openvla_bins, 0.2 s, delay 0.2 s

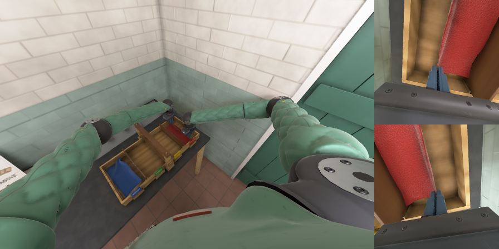R 16 91 997, 3 63 77, 69 -57 44, 3. L -138 -16 1093, 4 64 77, -69 58 -44, 3. Base. Head -20 48. Camera 863, 0 -66 -75

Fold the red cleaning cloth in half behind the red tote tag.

133 127 135 128 128 128 12 133 128 135 128 128 128 10 128 128 128 128 128
